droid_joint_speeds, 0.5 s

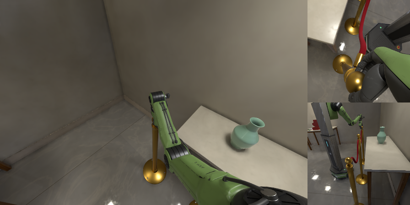R joints 36 0 79 -114 168, 603 -177 945, 60 12 -79, -77 -16 -61, 46, tips 15 15 125, 24 77 125, 6 76 125, -10 43 56. Torso joints 785. Base. Camera 130 -23 1547, 71 -21 -67, -28 -96 0

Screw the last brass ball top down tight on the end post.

[0.05, 0.09, -0.10, 0.02, -1.48, 0.39, -0.001, -0.013, 0.000, -0.001, 0.013, 0.000, 0.001, 0.015, 0.001, 0.000, -0.006, 0.012, 0.000, 0.000, 0.000, 0.000]
